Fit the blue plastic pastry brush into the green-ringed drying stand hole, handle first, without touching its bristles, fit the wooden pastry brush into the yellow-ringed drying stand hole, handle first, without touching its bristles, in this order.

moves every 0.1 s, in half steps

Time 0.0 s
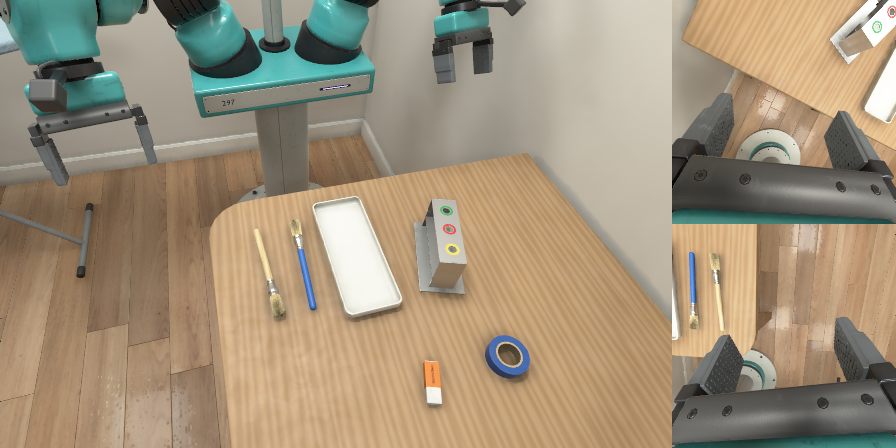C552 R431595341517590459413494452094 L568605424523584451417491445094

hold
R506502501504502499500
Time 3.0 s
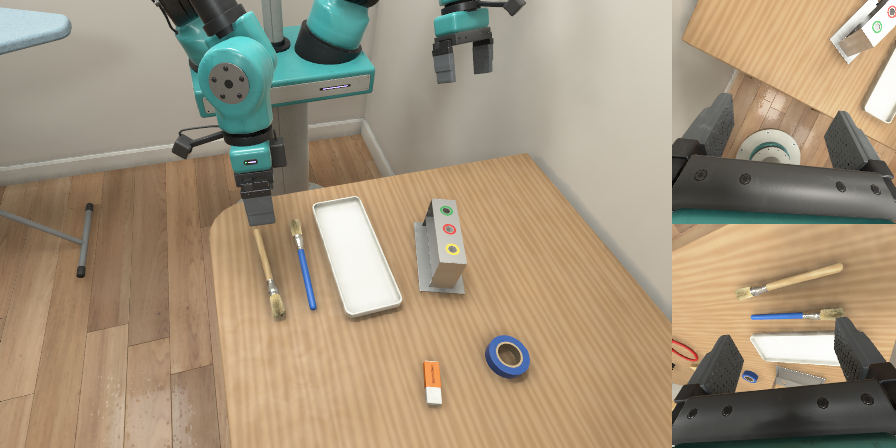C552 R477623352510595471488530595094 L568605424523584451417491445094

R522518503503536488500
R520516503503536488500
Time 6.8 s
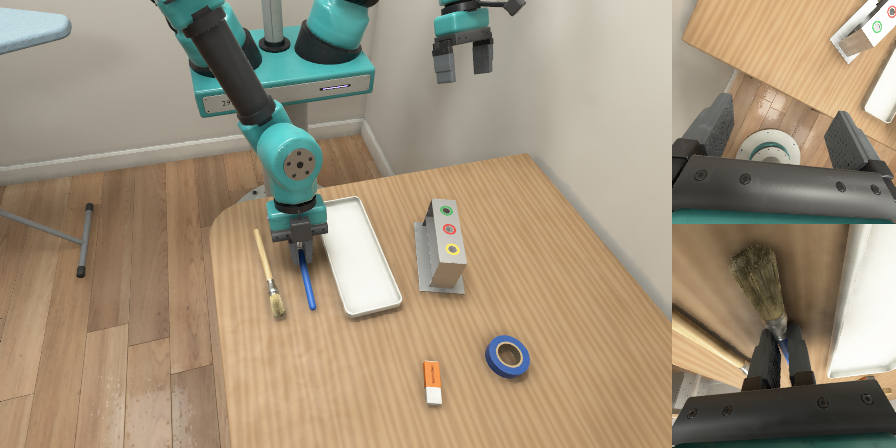C552 R492653348508595469597499524012 L568605424523584451417491445094

hold
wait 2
R500480500498500500500
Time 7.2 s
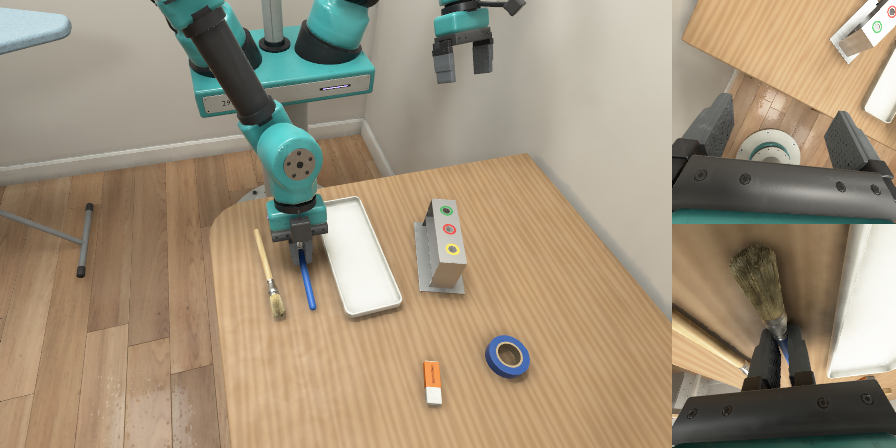C552 R492653348508595469597499524012 L568605424523584451417491445094

R502456500495502497500
R508428502495506495500
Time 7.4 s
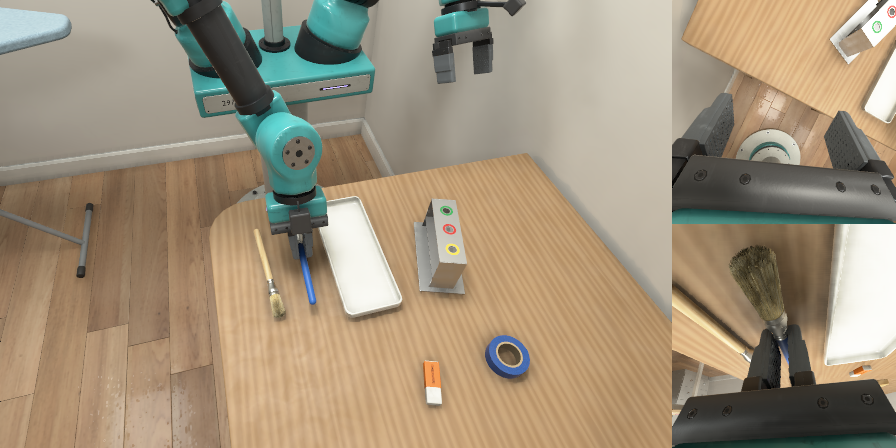C552 R492647348509594467597498523012 L568605424523584451417491445094

R514412503498512491500
R517414506505520489500
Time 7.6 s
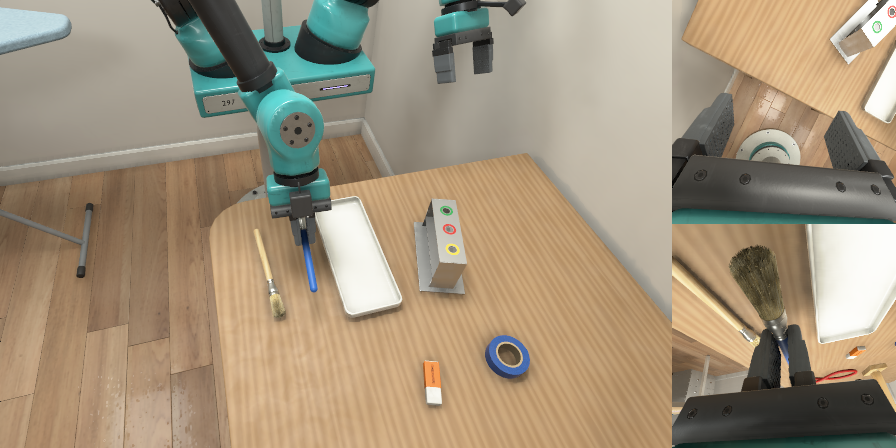C552 R493636349511593466598495517012 L568605424523584451417491445094

R521428507509528486500
R523444507514530485500
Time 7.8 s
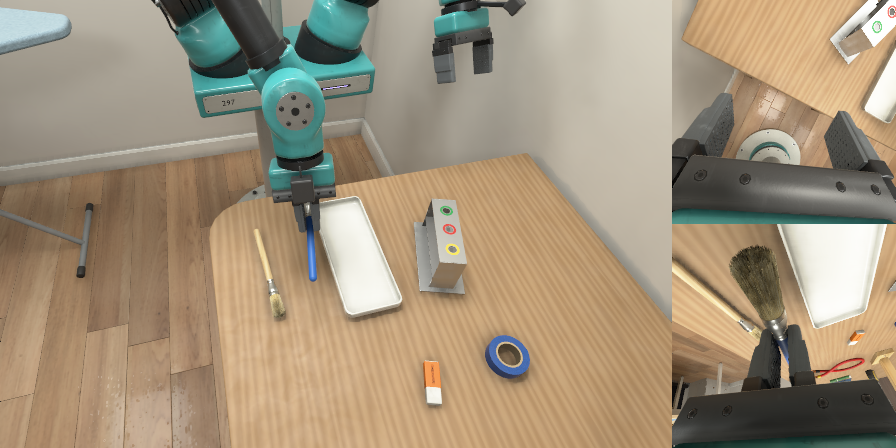C552 R496629350513594469599488506012 L568605424523584451417491445094

R521458507514528483500
R522466509515526481500
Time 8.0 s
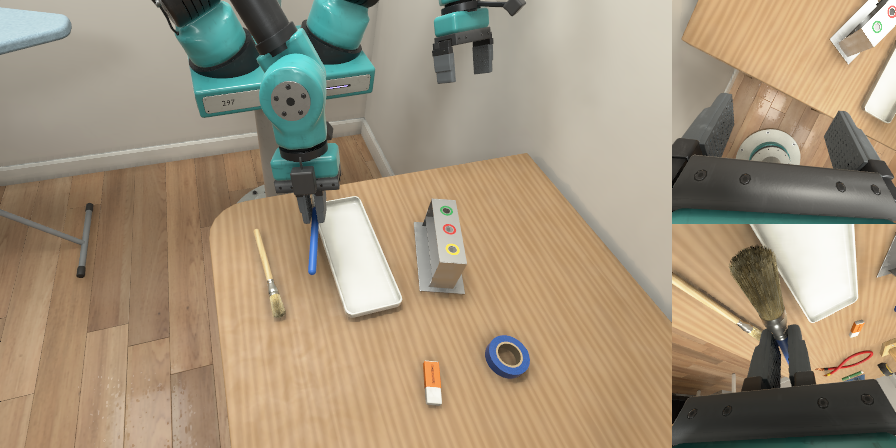C552 R498625350517595472598481495012 L568605424523584451417491445094

R522468509517526481500
R524470510517524479500
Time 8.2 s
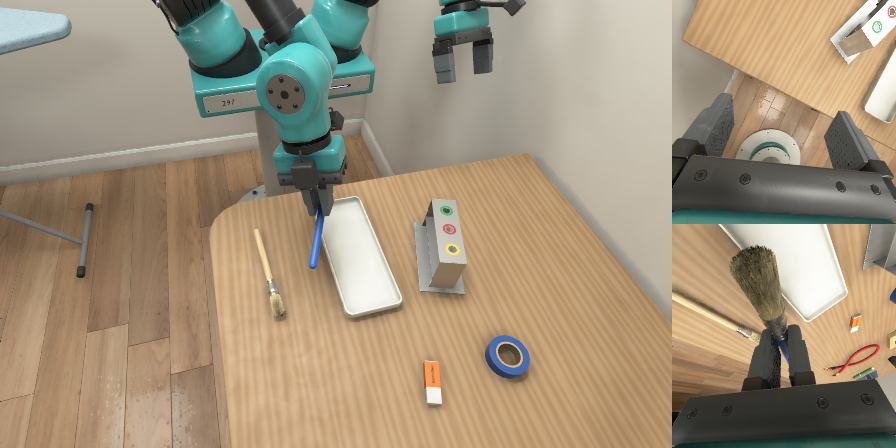C552 R501621351521595477595474483012 L568605424523584451417491445094

R527474508517524479500
R527476508517524479500
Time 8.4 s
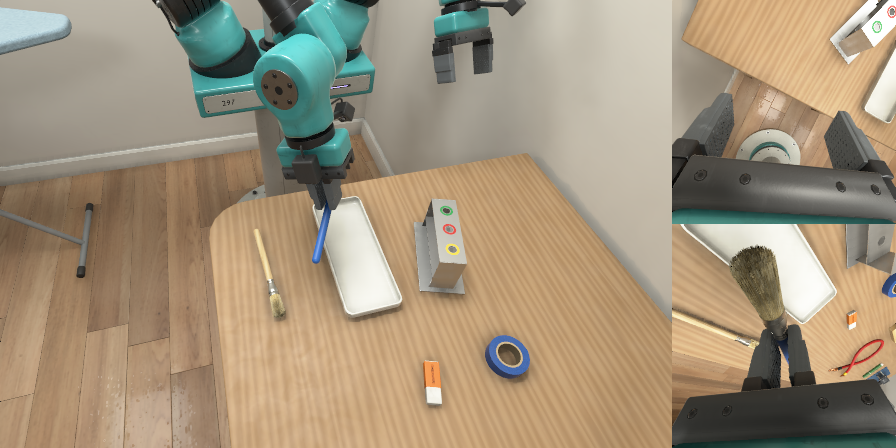C552 R504618352527594480591468473012 L568605424523584451417491445094

R527476508516522477500
R527476508516522477500
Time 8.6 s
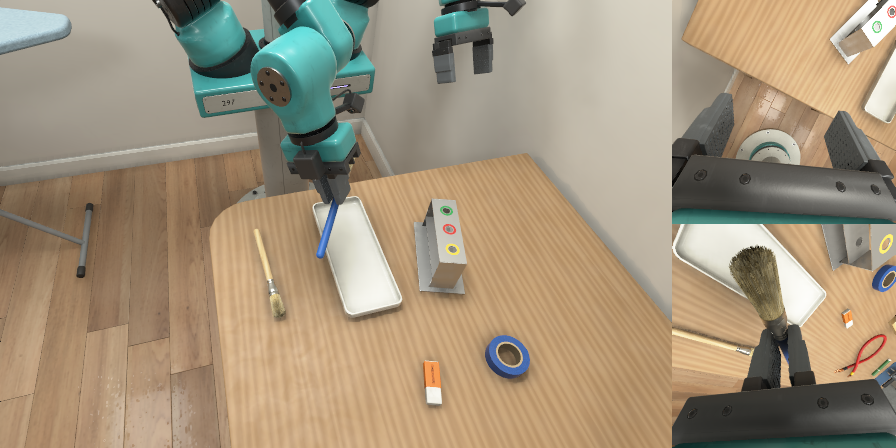C552 R507616353534592483585462463012 L568605424523584451417491445094

R529480509518520477500
R531480509518520475500
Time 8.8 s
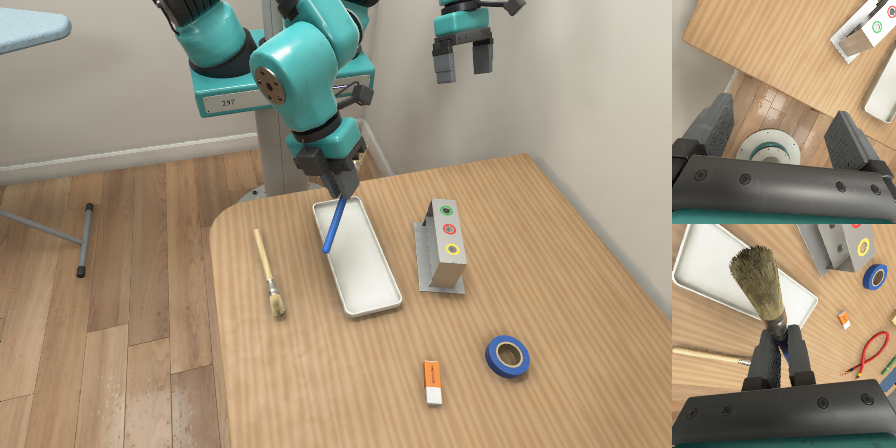C552 R510613354541590486578458454012 L568605424523584451417491445094

R531482509518520475500
R531482509518520475500
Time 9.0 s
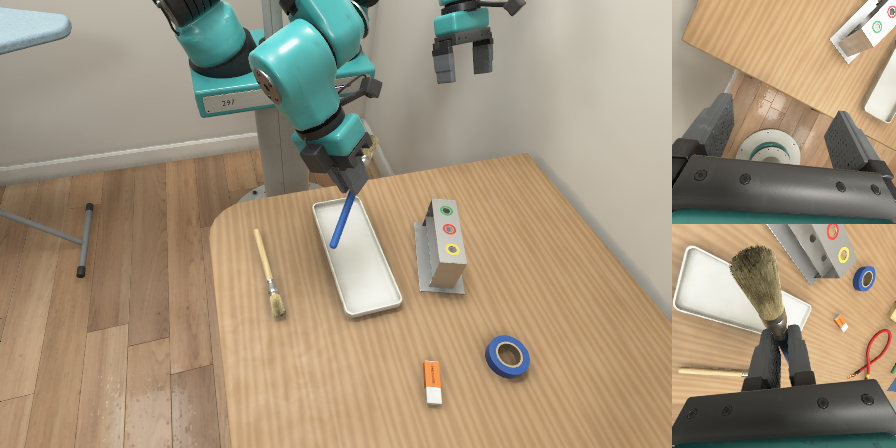C552 R514611355548587489570454445012 L568605424523584451417491445094

R531484509518520475500
R531484509518518475500
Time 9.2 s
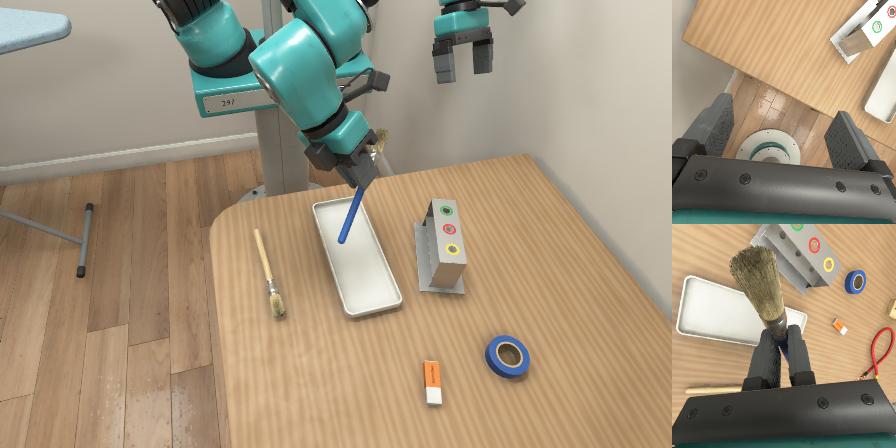C552 R517610356555583490561452437012 L568605424523584451417491445094

R531486509518518475500
R531486507518520475500
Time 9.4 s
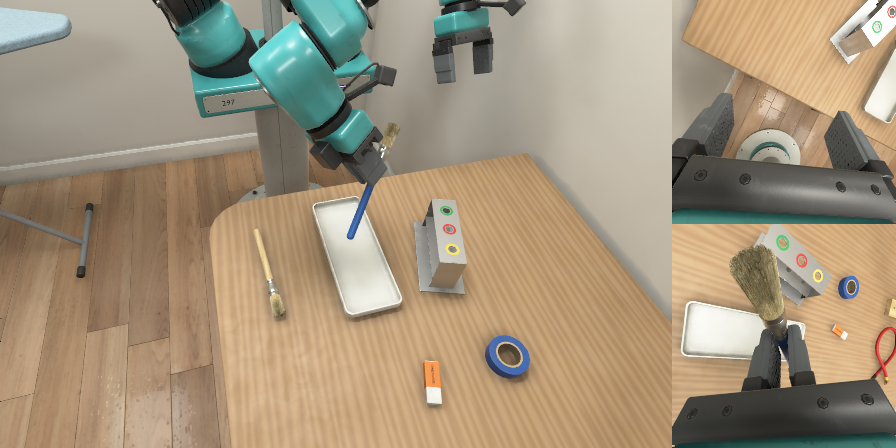C552 R521608357562578491551451429012 L568605424523584451417491445094

R533486508518520475500
R533486508518518475500
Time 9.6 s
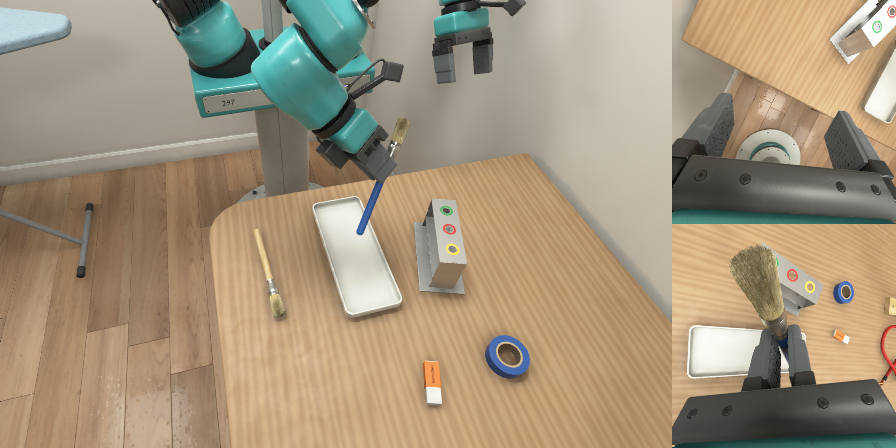C552 R524607358569572492541452423012 L568605424523584451417491445094

R533488510520518476500
R533490510520518476500
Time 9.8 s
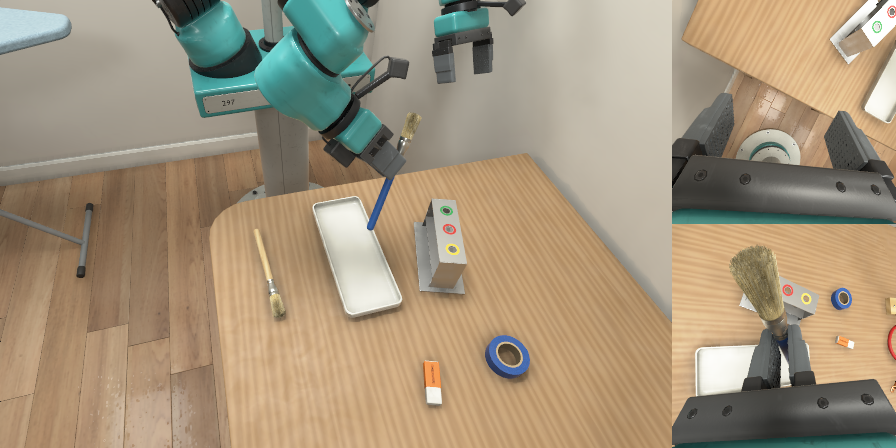C552 R528605359574566492531455416012 L568605424523584451417491445094

R533490508520520476500
R534492506519520478500
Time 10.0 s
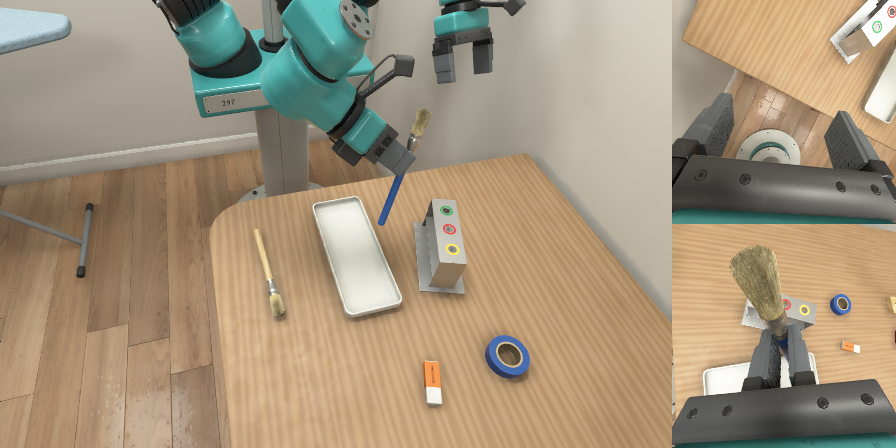C552 R532604360579560490520459411012 L568605424523584451417491445094

R533492508519518478500
R533494508521520478500
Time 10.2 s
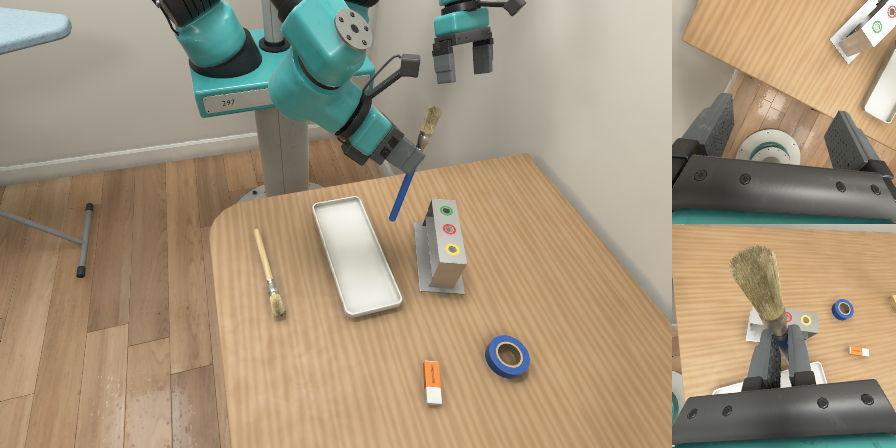C552 R536603361583555489510465407012 L568605424523584451417491445094

R532494505521520478500
R532496505521520478500
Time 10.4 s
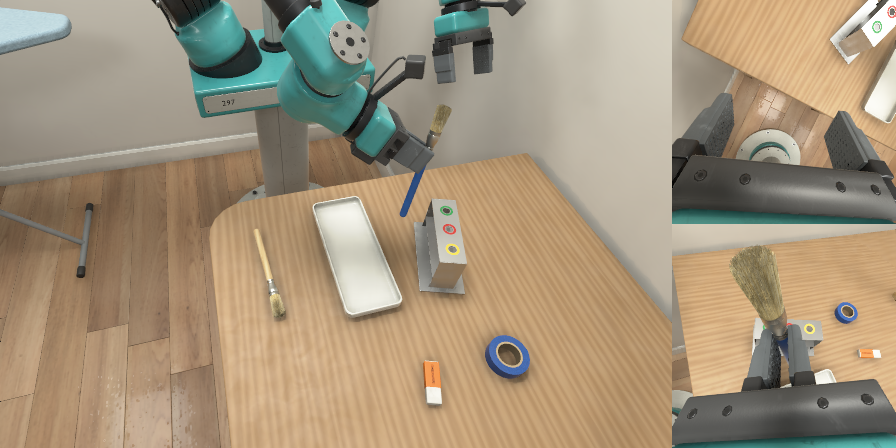C552 R539603361586549486500472404012 L568605424523584451417491445094

R532496505521520480500
R536498506521522480500
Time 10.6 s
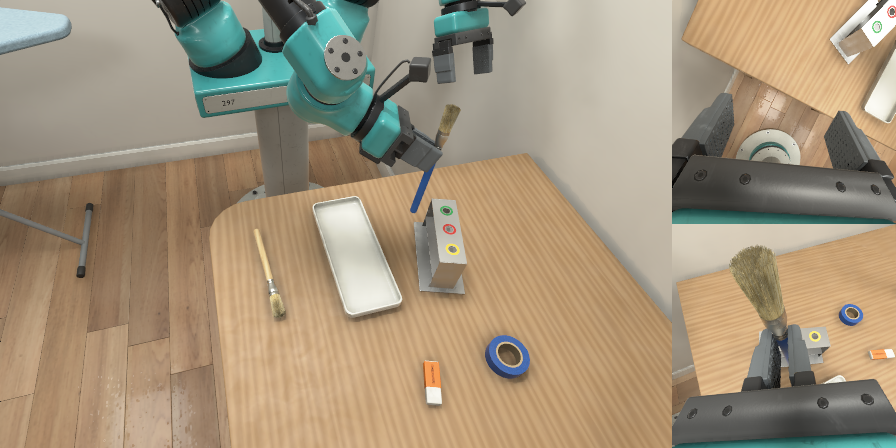C552 R543603362588544483490481402012 L568605424523584451417491445094

R537500507521522482500
R540502505520520484500
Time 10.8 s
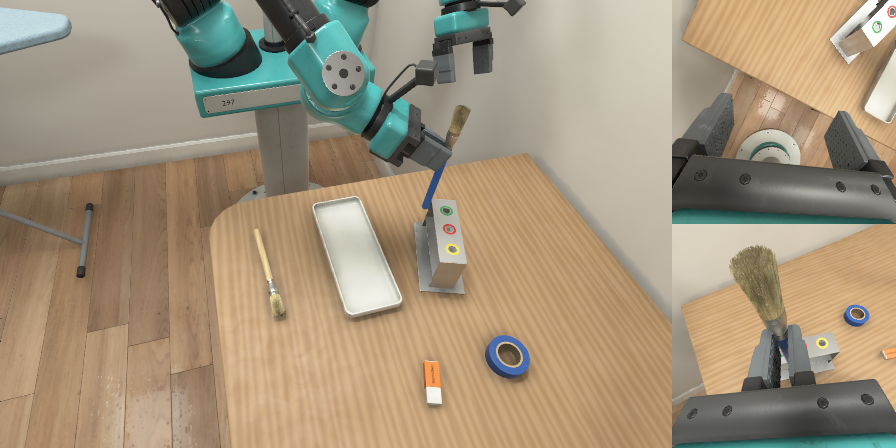C552 R547603363589540478481489402012 L568605424523584451417491445094

R542506506520518486500
R538508503515514489500
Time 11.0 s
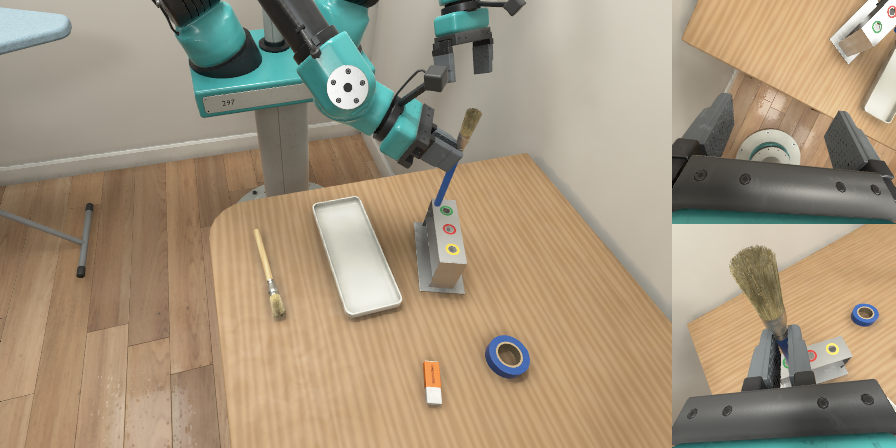C552 R552604363589537475474497403012 L568605424523584451417491445094

R533510499508508492500
R519506498
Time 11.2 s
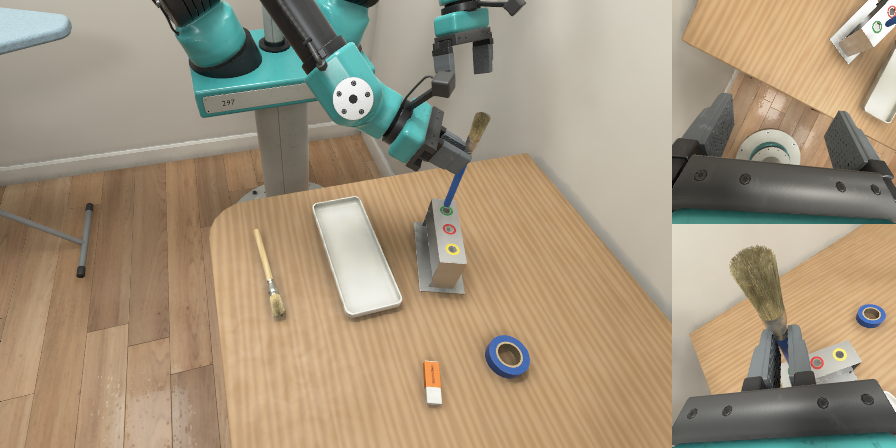C552 R555605363590535474472500404012 L568605424523584451417491445094

hold
hold
hold
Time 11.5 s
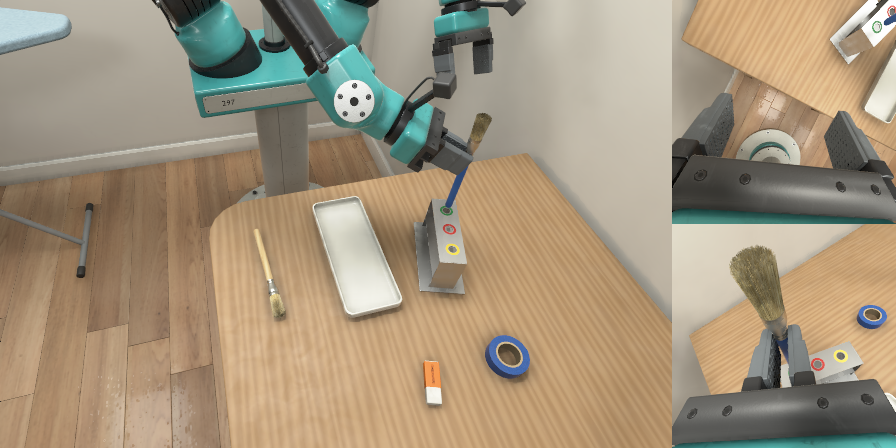C552 R555605363590535474472500404012 L568605424523584451417491445094

R502506502
R501510504502500500500
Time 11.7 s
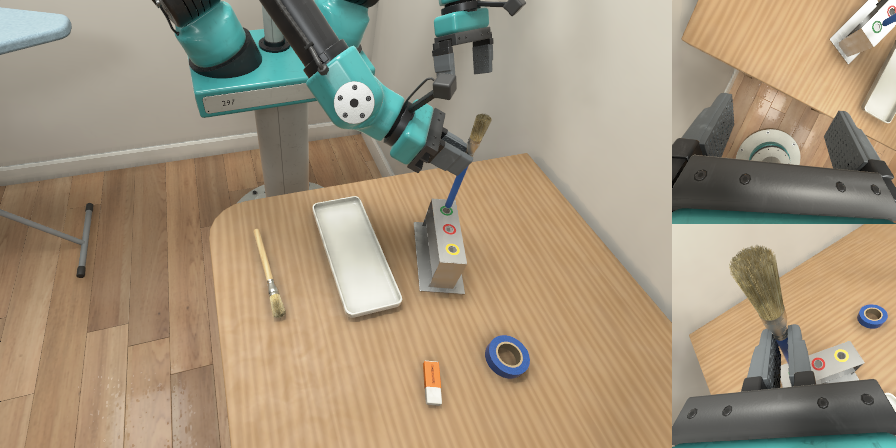C552 R556605363590535474472500404012 L568605424523584451417491445094

R502512502
R500512500
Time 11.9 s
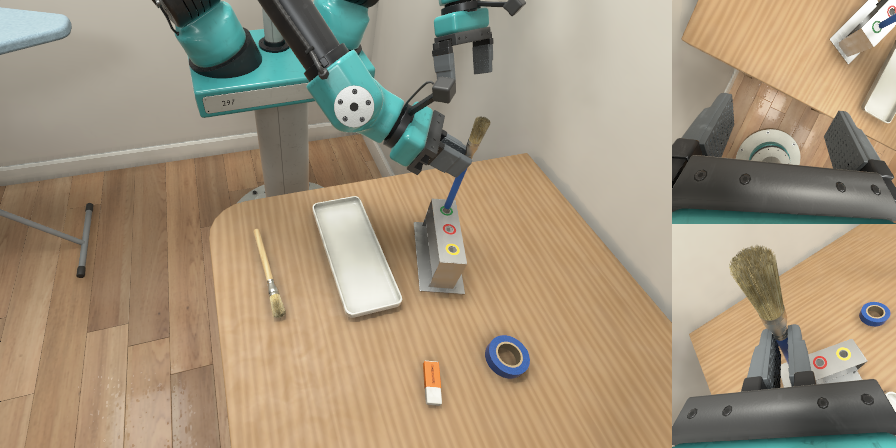C552 R556607364590536474472501404012 L568605424523584451417491445094

R500514500
R500514500
